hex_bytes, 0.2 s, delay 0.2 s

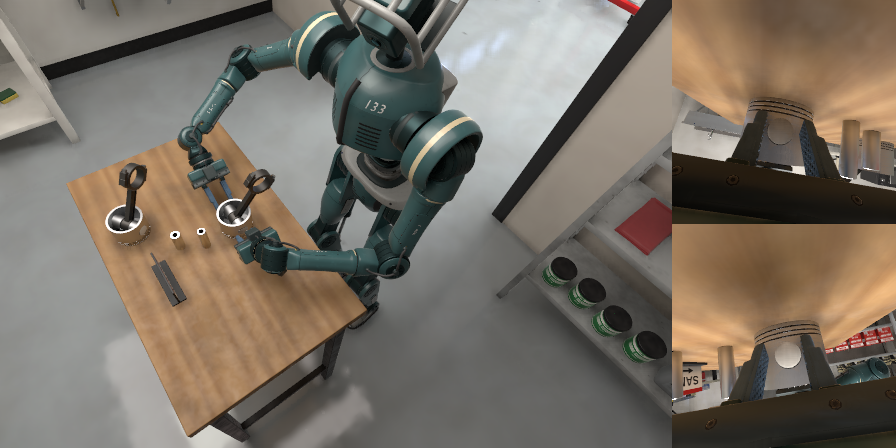R -265 979 688, 47 60 -65, 81 0 59, 36. L -185 979 578, -47 60 64, -81 0 -59, 36. Base. Camera 1876, 6 84 54, 100 -7 0

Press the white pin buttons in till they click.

8068017F6800800800FFB800800800800800800FEF800800800
